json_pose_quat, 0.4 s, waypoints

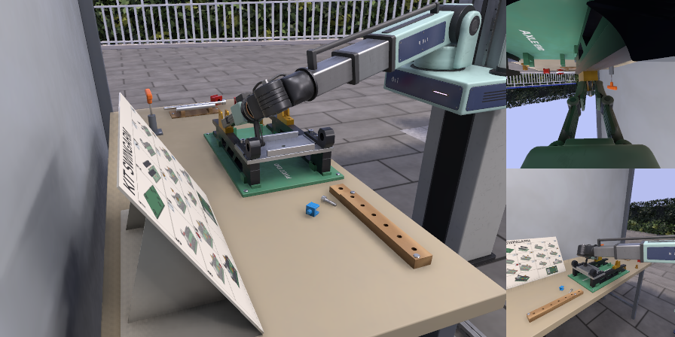R 752 0 906, 24 -85 -47, 96 26 1, 15. Base. Camera 1010 989 1237, -28 -86 -43, -95 32 -3
{"arm": {"position": [0.752, 0.000, 0.906], "rotation": [0.411, 0.522, 0.681, -0.309], "gripper": 0.015}, "base": [0.000, 0.000, 0.000]}

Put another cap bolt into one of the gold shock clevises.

{"arm": {"position": [0.752, 0.000, 0.913], "rotation": [0.410, 0.523, 0.681, -0.309], "gripper": 0.026}}
